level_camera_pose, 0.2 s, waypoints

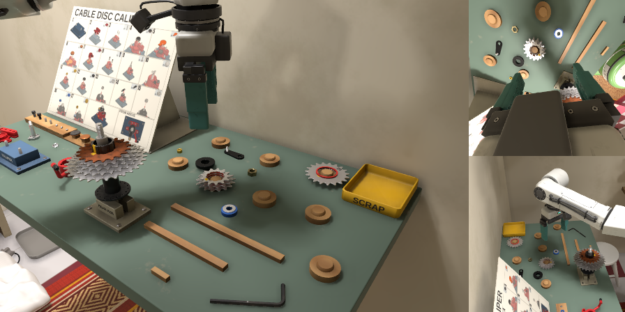R -54 222 565, 1 100 1, -8 1 -100, 93. Base. Camera 395, -1 48 88, 100 2 0
R487556391501600501492501400093 B500500500

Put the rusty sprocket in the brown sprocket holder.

R472553389500600500491500400093
